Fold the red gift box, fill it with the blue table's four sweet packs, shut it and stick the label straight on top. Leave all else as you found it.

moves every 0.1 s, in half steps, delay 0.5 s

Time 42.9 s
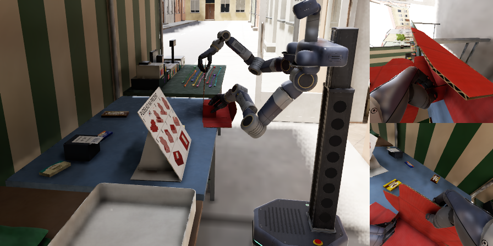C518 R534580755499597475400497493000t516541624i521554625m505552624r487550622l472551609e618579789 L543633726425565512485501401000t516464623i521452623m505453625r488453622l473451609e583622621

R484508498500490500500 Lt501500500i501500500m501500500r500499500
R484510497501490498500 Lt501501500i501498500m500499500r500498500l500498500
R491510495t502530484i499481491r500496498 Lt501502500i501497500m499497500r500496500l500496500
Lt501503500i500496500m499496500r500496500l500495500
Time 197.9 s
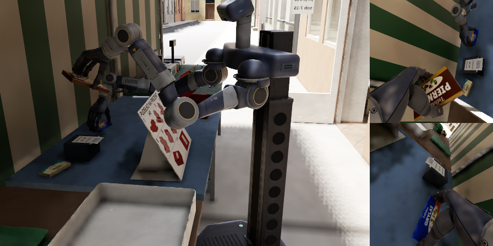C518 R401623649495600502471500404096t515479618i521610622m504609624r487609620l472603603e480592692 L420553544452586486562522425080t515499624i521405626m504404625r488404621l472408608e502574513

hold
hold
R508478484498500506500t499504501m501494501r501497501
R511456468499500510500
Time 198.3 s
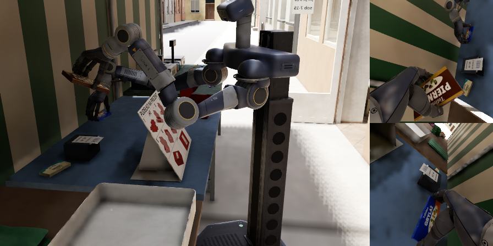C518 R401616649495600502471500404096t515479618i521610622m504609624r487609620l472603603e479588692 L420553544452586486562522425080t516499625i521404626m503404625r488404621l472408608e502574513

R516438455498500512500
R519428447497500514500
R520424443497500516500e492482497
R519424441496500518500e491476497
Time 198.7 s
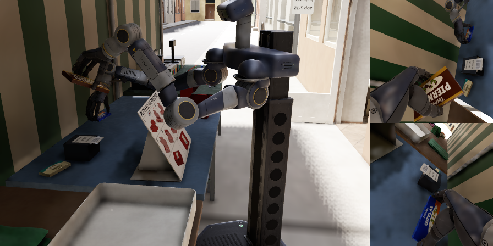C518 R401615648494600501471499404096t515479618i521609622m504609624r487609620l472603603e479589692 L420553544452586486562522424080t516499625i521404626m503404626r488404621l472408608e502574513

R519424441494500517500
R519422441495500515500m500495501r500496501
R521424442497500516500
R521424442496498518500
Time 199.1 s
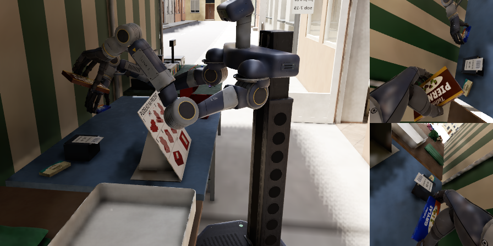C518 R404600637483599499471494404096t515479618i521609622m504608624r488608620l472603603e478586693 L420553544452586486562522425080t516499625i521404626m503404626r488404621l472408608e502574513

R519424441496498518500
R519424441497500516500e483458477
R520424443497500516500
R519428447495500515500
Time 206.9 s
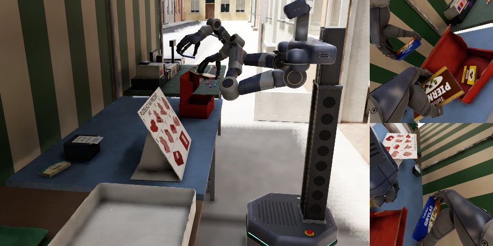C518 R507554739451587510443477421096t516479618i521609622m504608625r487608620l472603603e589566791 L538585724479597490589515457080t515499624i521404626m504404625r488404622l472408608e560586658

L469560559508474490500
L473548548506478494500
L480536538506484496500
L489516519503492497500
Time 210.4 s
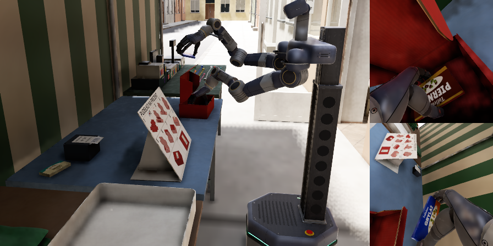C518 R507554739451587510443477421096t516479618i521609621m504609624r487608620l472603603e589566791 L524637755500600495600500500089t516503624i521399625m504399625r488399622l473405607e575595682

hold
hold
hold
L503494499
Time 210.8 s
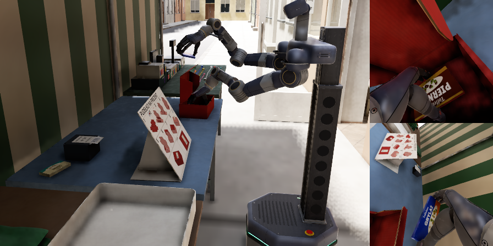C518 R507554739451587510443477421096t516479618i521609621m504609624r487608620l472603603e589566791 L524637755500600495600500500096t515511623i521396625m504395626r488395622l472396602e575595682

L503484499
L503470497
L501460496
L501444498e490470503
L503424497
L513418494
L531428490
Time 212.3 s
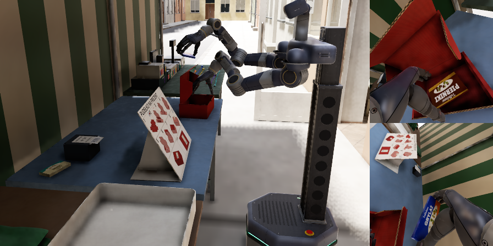C518 R507554739451587510443477421096t516479618i521609621m504609624r487608620l472603603e589566791 L530613753500600495600500500096t515511623i521396625m504395626r488395622l472396602e572587682

R587540499498502487500 L526486401501504503500e480536423
R584546502497504484500 L527486399499504502500
R576556506498504482500 L527484399499504502500e487526421
R567566509498504482500e537542521 L527484399501506503500e474490400
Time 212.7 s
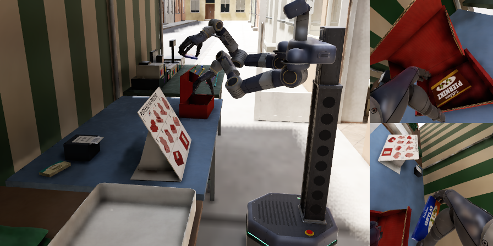C518 R516558739455589510441479422096t516479618i521609621m504609624r487608620l472603603e592570795 L532611743498600496600502499096t515511623i521396625m504395626r488395622l472396602e568592673

R551576512497504480500e538548518 L527486399501506503500e467460382
R533584514497504480500e535554510 L528486397499504502500e478454382
R511588517497504480500e529556502 L528486397499504502500e492466389
R493590521496504482500e523552495 L528486397499504502500e506474392
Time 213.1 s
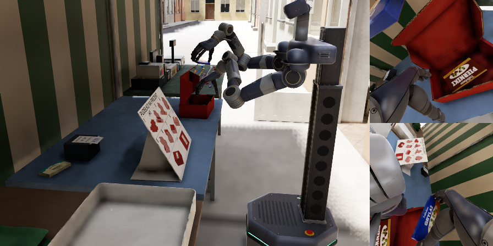C518 R532567740463593509438482424096t516479618i521609621m504609624r487608620l472603603e600578801 L537609724496600497600504496096t515511623i521396625m504395626r488395622l472396602e565600656

R476588521497502484500i500496502m499494502r501497501e516546491 L527486399499504502500e515468384
R465584522499502485500e507536487 L527484399501504503500e527454376
R459578521498504487500e498528487 L527484399501506503500e545446367
R459568520498504489500 L527484399e562442367
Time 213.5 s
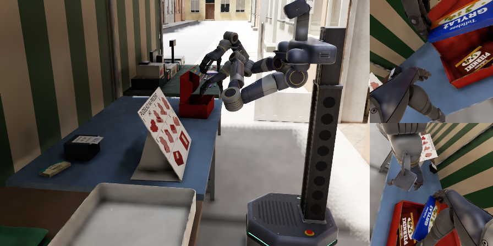C518 R542587744479598507433491426096t516479618i521609621m504609624r487608620l472603603e608589804 L543605699492600498599508492096t515511623i521396625m504395626r488395622l472396602e560592631

R465554515499502491500 L529486400499504502500e586442369
R474540512500500494500 L529486400501504503500e615456371
R487522506499500497500 L529486400501504503500e635490386
L527484399501504503500
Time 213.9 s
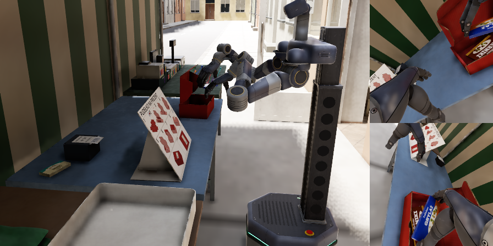C518 R536605748490599505431497428096t516479618i521610622m504609625r488608620l472603603e610598801 L548602680490599499599510489096t515511623i521396625m504395626r488395622l472396602e566583604

L527484399501504503500
L526484401501504503500e650578466
L526486401501504504500e642582495
L526486403501504504500e617586518
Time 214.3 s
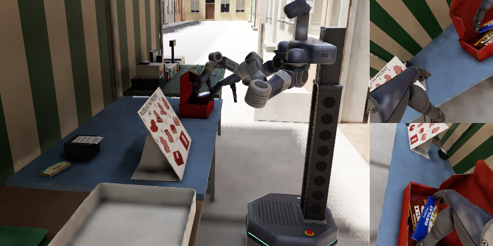C518 R529616751497600504430501429096t516479618i521610622m504609625r488608621l472603603e609600799 L554600658488599500598512486096t515511623i521396625m504395626r488395622l472396602e590575576

L522486412e570586531
Rm501494500r500496501 L518490430499502502500e530572536
L512496460e509540522
L505498487498502499500
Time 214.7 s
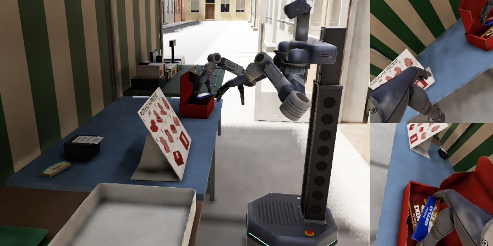C518 R529616751496600504430500429096t516479618i521610622m504609625r488608621l472603603e609600799 L559596637485599502597515482096t515511623i521396625m504395626r488395622l472396602e623591568

hold
hold
L504500501
hold
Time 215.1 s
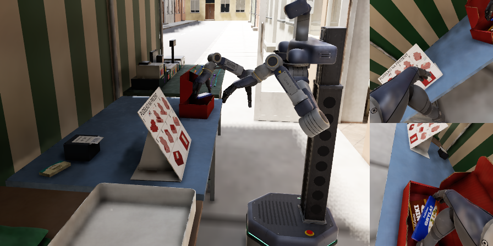C518 R529616751496600504430500429096t516479618i521609622m504609624r488608621l472603603e609600799 L563594620482598504596518481096t515511623i521396625m504395626r488395622l472396602e633606575

hold
hold
hold
R492516506
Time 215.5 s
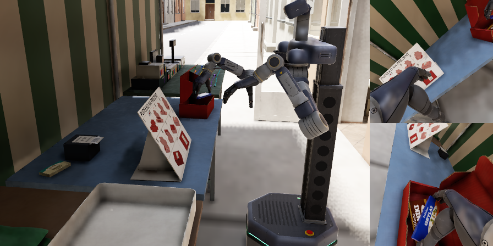C518 R529616751496600504430500429096t516479618i521609622m504609624r488608621l472603603e609600799 L564594619483599503596517480096t515511623i521396625m504395626r488395622l472396602e633606575

R483534511500498500500
R487546508
R495552502
R502546501
R504536499
R502526501
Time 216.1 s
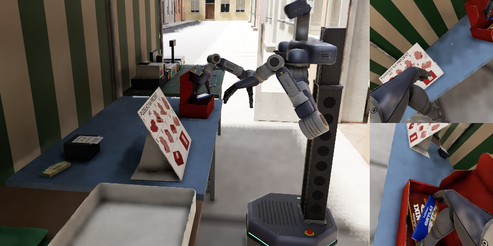C518 R527621753497600504430500428096t516479618i521609622m504609624r488608621l472603603e609602798 L564594619483599503596517480096t515511623i521396625m504395626r488395622l472396602e633606575

R502522501
R502518501
R502512501
hold
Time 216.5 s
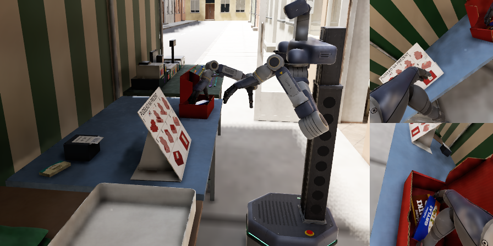C518 R527630753497600504430500428096t516479618i521609622m504609624r488608621l472603603e611607796 L564594619483599503596517480096t515511623i521396625m504395626r488395622l472396602e633606575

hold
hold
Rt498502502i500498501m500497501r500498501
Rt499500500i500500501m500500501r500500501
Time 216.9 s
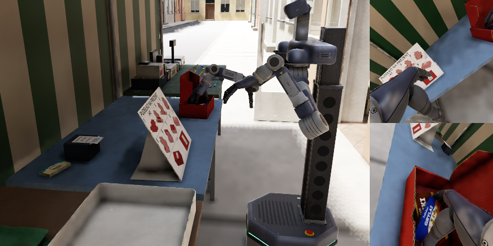C518 R526634753496600503430500428096t516479618i521609622m504609624r488608620l472603603e613609795 L564594619483599503596517480096t515511623i521396625m504395626r488395622l472396602e633606575

Rt501499499i500502499m500502499r500502499l500501499
Rt500498498i500503498m500503498r500503498l500503498
Rt503496498i500505497m500504497r500503498l500502498
R502502501t500493496i500510492m500510493r500510493l500509494
Rt499492495i500512490m500510493r500510493l499514490
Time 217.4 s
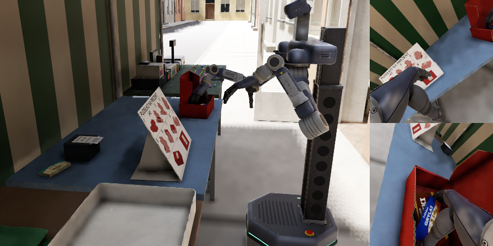C518 R526634753496600503430499428096t515478618i521610622m504609624r488609620l472603603e613609795 L564594619483599503596517480096t515511623i521396625m504395626r488395622l472396602e633606575

Rt498497498i500507493r500508494l499512491
Rt499501500i500503498
Rr500502499l499504496
R502494501i500499501
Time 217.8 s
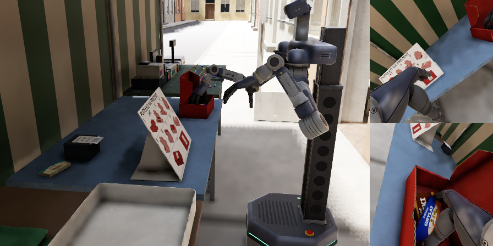C518 R526634753496600503430500428096t517475616i521613621m504613621r488612618l473603603e613609795 L564594619483599503596517480096t515511623i521396625m504395626r488395622l472396602e633606575

R502484501e495488507
R503474499e493482508
R502466501
R503454499
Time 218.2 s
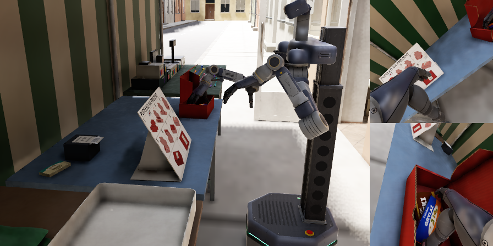C518 R526635753497600504430500428096t515471613i521623613m504622615r488622611l472616593e613609795 L564594619483599503596517480096t515511623i521396625m504395626r488395622l472396602e633606575

R504438499
R514434496
R532440492
R534458493
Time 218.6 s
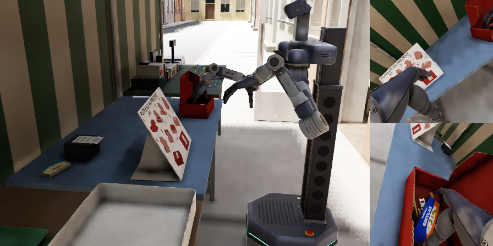C518 R527631753497600504430500428096t515471613i521622614m504622615r488623611l472616593e611606797 L564594619483599503596517480096t515511623i521396625m504395626r488395622l472396602e633606575

R518480498
R504496499
hold
R502500501
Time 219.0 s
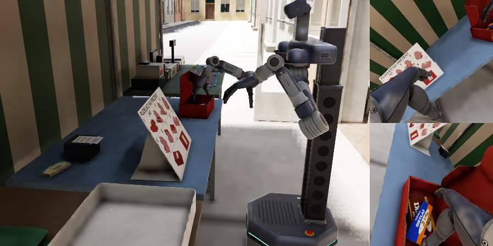C518 R529618752496600504430500428096t515471613i521622614m504622615r488623611l472617593e610601799 L563594619483599503596517480096t515511623i521396625m504395626r488395622l472396602e633606575

Rm500499500
Rt500504503i498496503m500483503r500491504l500501499
Rt501509506i496490507m500446495r500459505l501480511
Rt499513508i495486508m501432474r501426480l504444509
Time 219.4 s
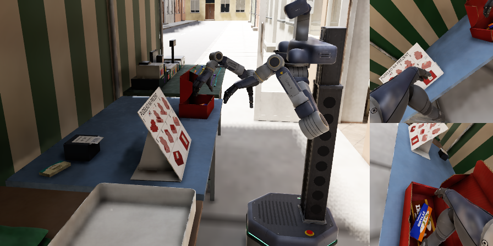C518 R532614751496600504430500428096t515471613i521622614m504622615r488623611l472617593e610601799 L564594619483599503596517480096t515511623i521396625m504395626r488395622l472396602e633606575

Rt499512506i496488506m502448461r502434455l507427482
Rt501508504r502466457l506449455
Rt501504502m501494487r501492479l503480464
Rm500498493r501499491l500499482
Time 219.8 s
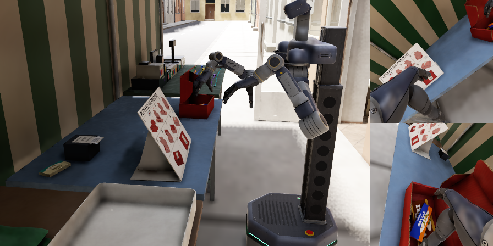C518 R532614752496600504430500428096t515477618i518615619m504581615r488592617l473603602e610601799 L564594619483599503596517480096t515511623i521396625m504395626r488395622l472396602e633606575

Rm500499495l500501495
hold
hold
Rr500500499
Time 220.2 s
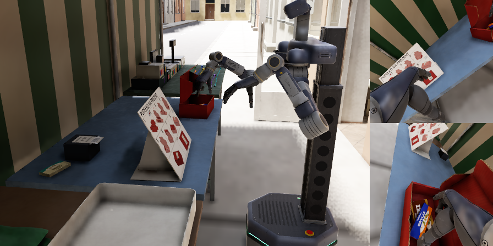C518 R532614752496600504430500428073t515487623i515606623m506545580r490541572l479538565e610601799 L564594619483599503596517480096t515511623i521396625m504395626r488395622l472396602e633606575

Rl500500499
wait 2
R510478519502506507500t500503501i500493502e514492514
R521456537502514513500t500504501e531488526
R528438552502520518500t500504501e539488528
R534430561504522518500t500504501
R534426565503524520500t499505501i500494501m500500499r500500499
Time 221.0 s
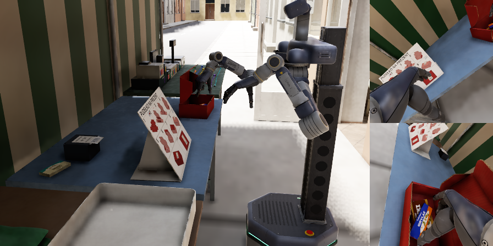C518 R532614752496600504430500428072t515488623i515606623m506544575r490540566l478539559e610601799 L564594619483599503596517480096t515511623i521396625m504395626r488395622l472396602e633606575

R532426564503526520500t500502500i500499500r500499500
R532426564503526520500i500501500
R534424565503526520500
R534424565503526520500m500500501
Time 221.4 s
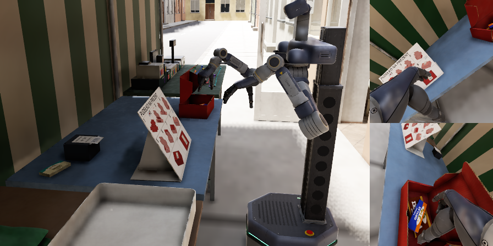C518 R536604760487599506423494437064t516492624i515599625m506544575r490540566l478539559e618598805 L564594619483599503596517480096t515511623i521396625m504395626r488395622l472396602e633606575

R534426565503524520500r500501500e538478518
R533426563505524521500e538476518
R532428560505524521500e531478513
R528438552502522518500e524482511
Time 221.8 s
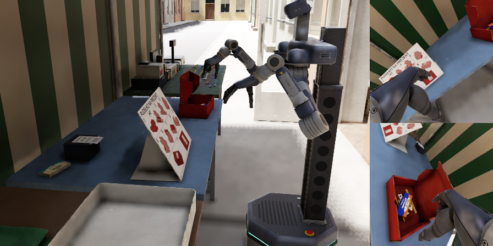C518 R542587775473595513414482452061t515495625i515598626m506544574r490540566l478539559e627596810 L564594619483599503596517480096t515511623i521396625m504395626r488395622l472396602e633606575

R523450544502518513500e518486509
R516460533502512511500e513488505
R512470526501510509500
R508484513
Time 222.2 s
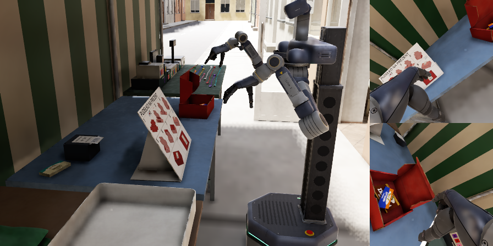C518 R549571789461589522410469468061t515495624i515598626m506544575r490540566l478539559e635591813 L564594619483599503596517480096t515511623i521396625m504395626r488395622l472396602e633606575

R505496504502502501500
hold
hold
hold
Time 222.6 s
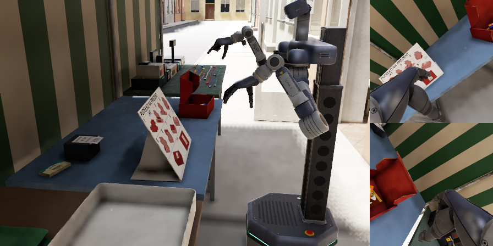C518 R553560799455585529411460480061t515495624i515598626m506544575r490540566l478539559e638588814 L564594619483599503596517480096t515511623i521396625m504395626r488395622l472396602e633606575

hold
hold
R503500499
hold
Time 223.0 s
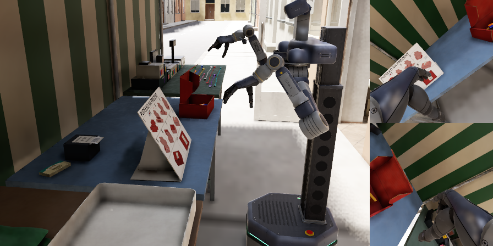C518 R554559800455584530411460480061t515495624i515598626m506544575r490540566l478539559e639588815 L564594619483599503596517480096t515511623i521396625m504395626r488395622l472396602e633606575

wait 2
B500501500
B500504500
B500508500
B500513500
B501518500
B501523500
R500498494 B501526500
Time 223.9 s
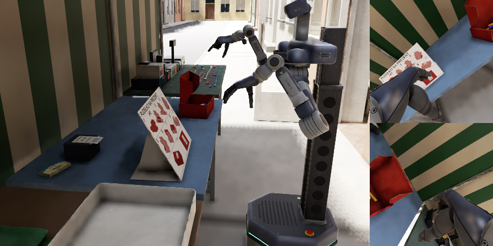C518 R554560799455584530411460480061t515495624i515598626m506544575r490540566l478539559e639588814 L563594619483599503596517480096t515511623i521396625m504395626r488395622l472396602e633606574

B501530500
B501534500
B501538500
B501542500
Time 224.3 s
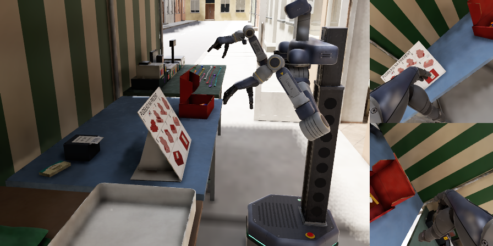C518 R552559792455584530411460480061t515495624i515598626m506544575r490540566l478539559e637588807 L562594612483599502596517480096t515511623i521396625m504395626r488395622l472396602e632606567

B502546500
B502549500
B502552500
B502555500
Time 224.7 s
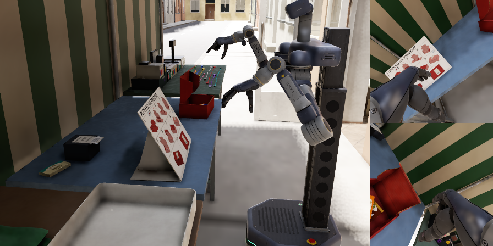C518 R550560778455584530411460480061t515495624i515598626m506544575r490540566l478539559e634588792 L559594597483599503596517480096t515511623i521396625m504395626r488395622l472396602e629606552

B502558500
B502561500
B502564500
B502566500
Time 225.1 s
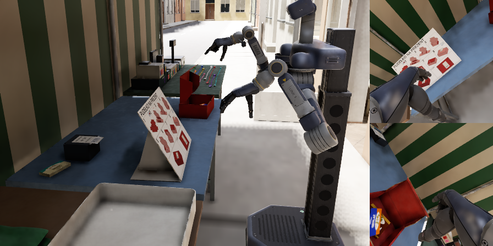C518 R545560756455584530411460480061t515495624i515598626m506544575r490540566l478539559e630588771 L555594576483599503596517480096t515511623i521396625m504395626r488395622l472396602e625606531

B502568500
R503498499 B502569500
B502571500
B502572500
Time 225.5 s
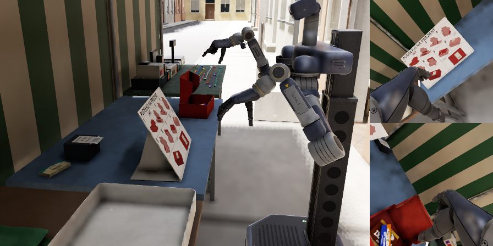C518 R541559730455584530411460480061t515495624i515598626m506544575r490540566l478539559e625588745 L550594549483599503596517480096t515511623i521396625m504395626r488395622l472396602e620606505

B503573500
B503573500
B502574500
B502574500
